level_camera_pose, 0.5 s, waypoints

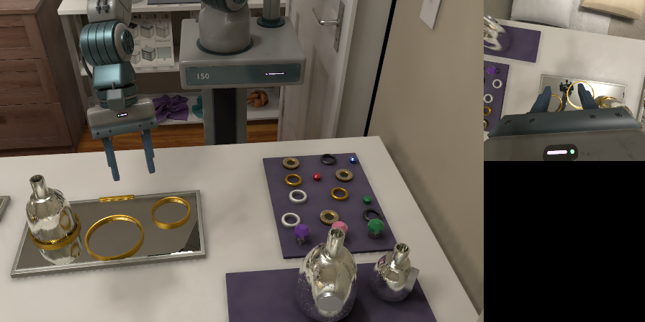R -196 543 636, 13 93 -36, -94 0 -34, 52. Base. Camera 769, 0 63 77, 100 0 0
R451636409513593464406500466052 B500500500

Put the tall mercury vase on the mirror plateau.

R498634397520594472420500441052
